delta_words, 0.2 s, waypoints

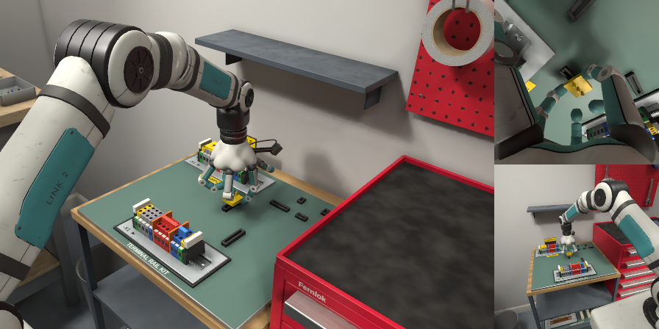R -14 606 888, 2 100 -2, -71 0 -70, 104, tips 0 -127 121, 25 -8 148, 16 22 108, -16 22 108, -24 -7 148. Base. Camera 650, 1 50 86, 100 -3 0

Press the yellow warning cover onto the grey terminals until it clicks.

R right 2 up 23 near 20 tipnear 3 cw 13 tipright 6 close 1t500501501i494500498m500500500r500500500l505500498 B500500500
